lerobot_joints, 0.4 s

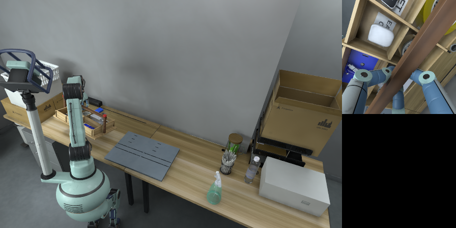R joints -20 7 95 -4 67 50, 422 151 289, 0 0 -100, 88 -47 0, 0, tips 0 -11 144, 5 1 144, -4 1 145. Torso joints 199. Base. Camera -970 -589 1329, 80 2 -60, 6 -100 4
{"j1.pos": -20.2, "j2.pos": 7.5, "j3.pos": 95.3, "j4.pos": -3.7, "j5.pos": 67.2, "j6.pos": 49.5, "grip.pos": 0, "thumb_x.pos": 0.0, "thumb_y.pos": -10.8, "thumb_z.pos": 143.8, "index_x.pos": 5.4, "index_y.pos": 0.8, "index_z.pos": 144.5, "middle_x.pos": -3.8, "middle_y.pos": 0.8, "middle_z.pos": 145.2, "t1.pos": 198.7, "forward.pos": 0.0, "left.pos": 0.0, "turn_left.pos": 0.0}

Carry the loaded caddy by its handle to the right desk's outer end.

{"j1.pos": -14.2, "j2.pos": 1.2, "j3.pos": 93.7, "j4.pos": -2.6, "j5.pos": 75.1, "j6.pos": 45.3, "grip.pos": 28, "thumb_x.pos": 0.0, "thumb_y.pos": 15.3, "thumb_z.pos": 125.3, "index_x.pos": -28.3, "index_y.pos": -16.6, "index_z.pos": 110.8, "middle_x.pos": 31.3, "middle_y.pos": -18.6, "middle_z.pos": 108.4, "t1.pos": 198.9, "forward.pos": 0.0, "left.pos": 0.0, "turn_left.pos": 0.0}
